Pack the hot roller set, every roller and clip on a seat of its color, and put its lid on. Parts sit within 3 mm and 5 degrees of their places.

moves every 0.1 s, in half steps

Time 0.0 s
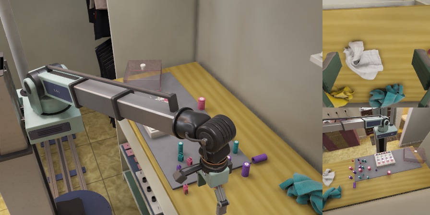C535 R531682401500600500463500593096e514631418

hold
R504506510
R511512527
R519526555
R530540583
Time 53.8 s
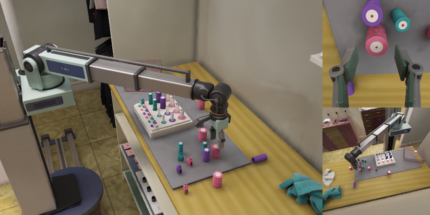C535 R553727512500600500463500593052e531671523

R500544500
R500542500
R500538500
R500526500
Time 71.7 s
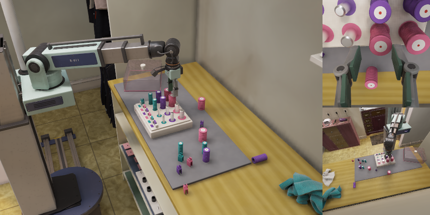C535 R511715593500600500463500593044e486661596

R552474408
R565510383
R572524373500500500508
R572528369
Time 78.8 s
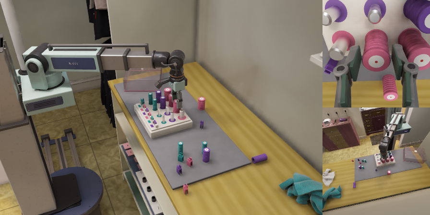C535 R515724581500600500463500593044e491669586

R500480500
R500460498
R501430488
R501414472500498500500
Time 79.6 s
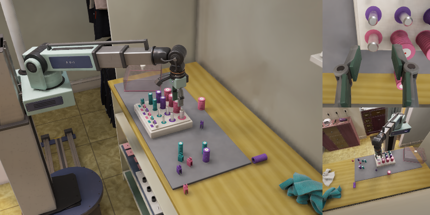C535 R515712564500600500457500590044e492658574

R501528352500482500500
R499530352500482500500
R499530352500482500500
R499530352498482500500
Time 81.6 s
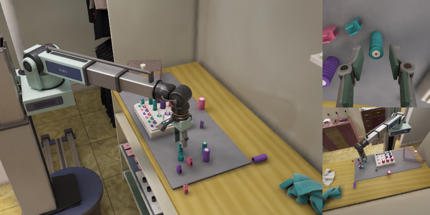C535 R516732518500600500440500580037e495675530

R500532500
R500520500
hold
hold
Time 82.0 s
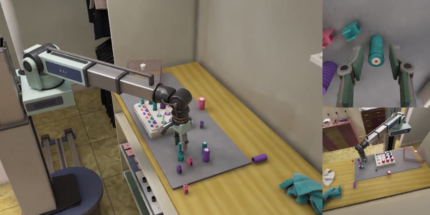C535 R516735518500600500440500580037e495678530

R500500500500500500476
hold
hold
hold
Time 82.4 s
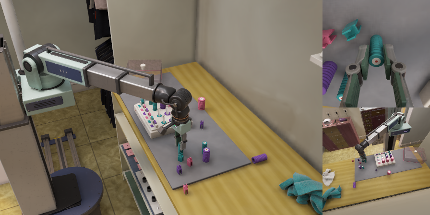C535 R516735518500600500440500580020e495678530

hold
hold
R500492502500500500492
R500474504
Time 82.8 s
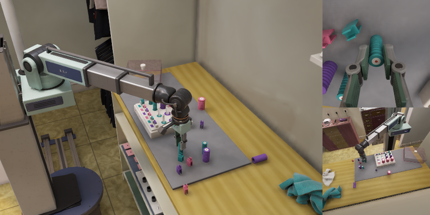C535 R516735518500600500440500580020e495678530

R493454518500502500500
R484434543500506500500
R471428573500510500500
R461428596500514500500
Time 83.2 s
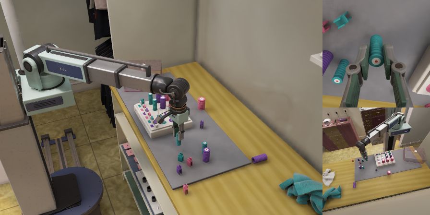C535 R513725525500600500443500582020e492670535

R455434612500516500500
R452438620500516500500
R452440622500516500500
R452440622502516500500
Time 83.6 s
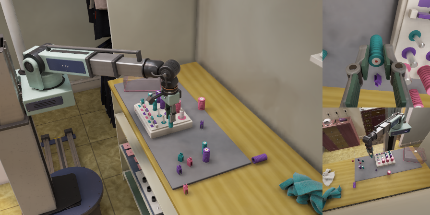C535 R506715544500600499450501587020e484662552

R452440622502516500500
R452440622502516500500
R452450618500516500500
R455468614502516500500
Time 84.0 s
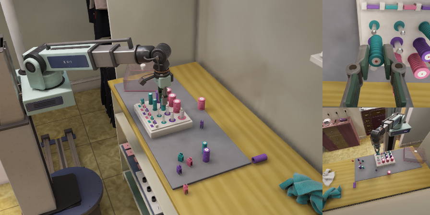C535 R498706563500600499458501591020e475654569

R464496592502512500500
R477522559502508500500
R489532530
R496526510
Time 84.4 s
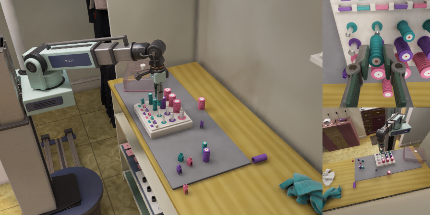C535 R494708572500600500463500593020e470655579

hold
hold
hold
hold
R500514500
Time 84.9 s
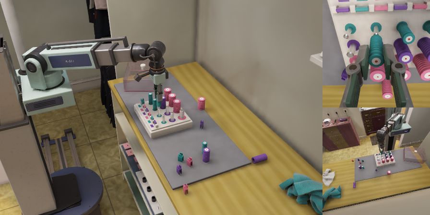C535 R493709572500600500463500593020e469656579

R500526500
R500540500
R500546500
R500550500
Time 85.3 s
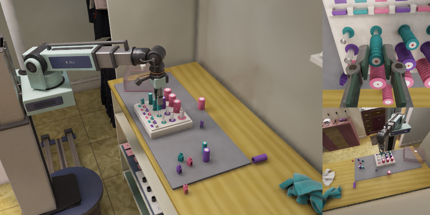C535 R493715572500600500463500593020e469661579

R500550500
R500548500
R500542500
R500530500
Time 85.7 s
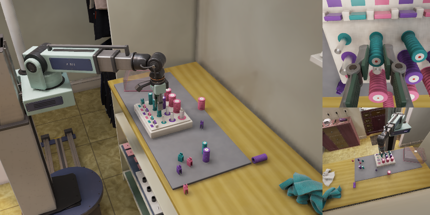C535 R493723572500600500463500593020e469667579

hold
hold
hold
R500504500500500502510
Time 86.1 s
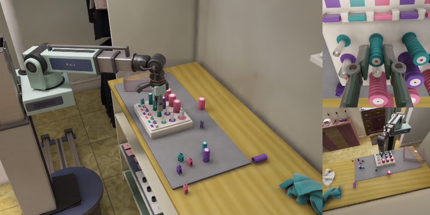C535 R493724572500600500463500593020e469669579

R500504500500500502509
hold
hold
R500490500
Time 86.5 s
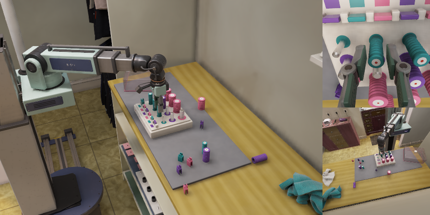C535 R493724572500600500463500593029e470669579

R500472500
R502446496
R506418490500498500500
R521420469500494500500
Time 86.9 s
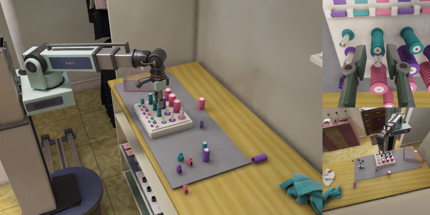C535 R494715572500600500462500593029e470663579

R545448438500486500500
R566484409500480500500
R579508392500476500500
R583518384500474500500
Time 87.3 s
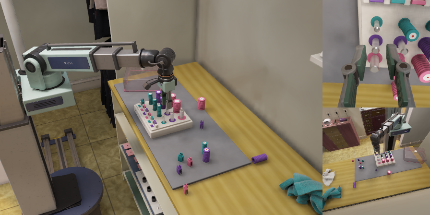C535 R504712558500600500453500588029e479658569

R581520384500474500500
R584522382500474500516
R581522384498474500500
R583522384498474498500
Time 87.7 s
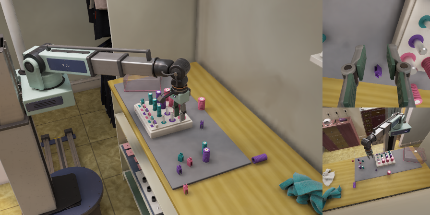C535 R518715540499600500440499580036e494661552

R581522384498474498500
R583522384500474500500
R583522384500474500500
R581522386500474500500
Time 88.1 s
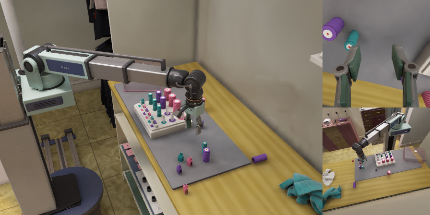C535 R532719521499600500429499571045e508663535

R577520389498476500500
R564526407498480500500
R545534434498486500500
R526534463500492498500
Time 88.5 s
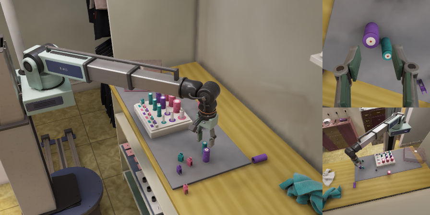C535 R542723507499600500422500563045e520667521

hold
R504510496
hold
hold
hold
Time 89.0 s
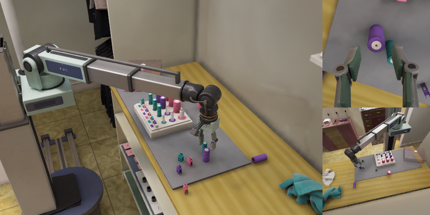C535 R543725506500600500421500562045e521669519

R500512500
R500526500
R500538500
R500544500
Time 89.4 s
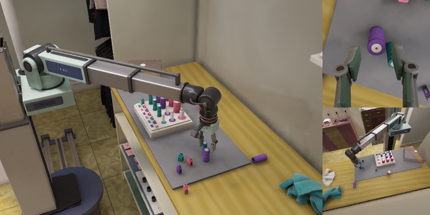C535 R543729506500600500422500562045e521672519

R500542500
R500538500
R500526500
hold
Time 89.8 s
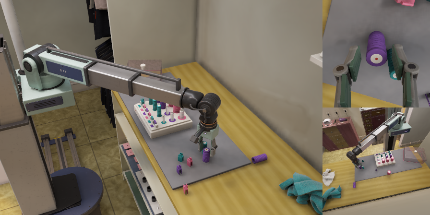C535 R543735506500600500422500562045e521678519

hold
R498502500500498502476
hold
R500500500
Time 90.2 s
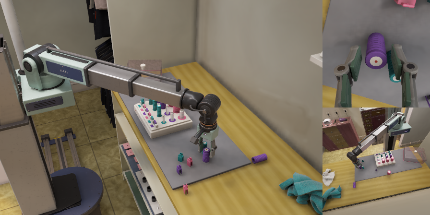C535 R543736506500600500421500561035e521678519

R500500500500500500500
hold
hold
R500496500500500500492
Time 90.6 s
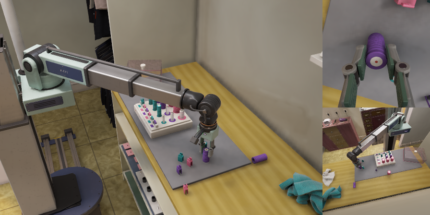C535 R543736506500600500421500561027e521678519

R500482500
R500460500
R500426500
R498398504500502500500
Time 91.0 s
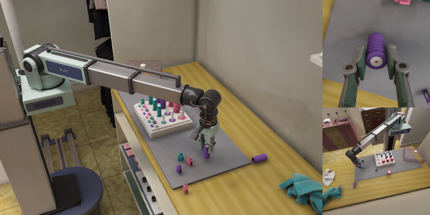C535 R543728506500600500421500561027e521674519

R487388525500506500500
R472396553500512500500
R454426586500518500500
R443454609500522500500
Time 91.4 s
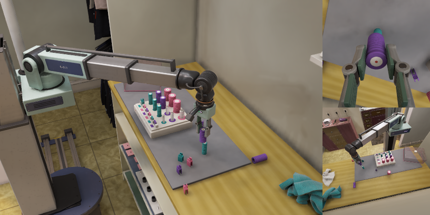C535 R538713515500600500425500567027e517659525

R434476623500526500500
R432486629500528500500
R430488631500528500500
R430488631500528500500
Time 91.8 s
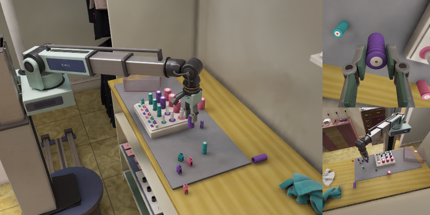C535 R527710535500600499436501577027e505657543

R430490629502528500500
R432490629502528500500
R432490629502528500500
R432488631500526500500
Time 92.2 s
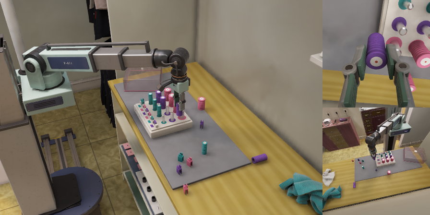C535 R515709556500600500449500586027e493655562

R432488627500526500500
R436492617500524500500
R450502592502520500500
R465512564502514500500
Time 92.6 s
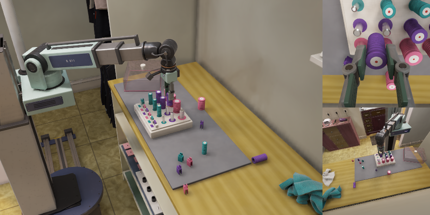C535 R505708573500600499460501592027e482655579

R480514535
hold
hold
hold
hold
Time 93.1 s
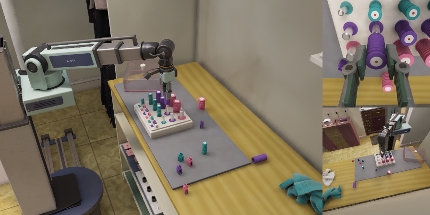C535 R503709576500600500463500593027e479656582

R500514500
R500526498
R500540498
R500546498
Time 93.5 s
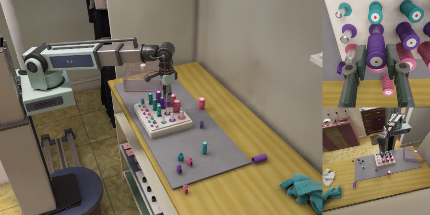C535 R503713576500600500463500593027e479659582

R500548500
R500550500
R500548500
R498544500
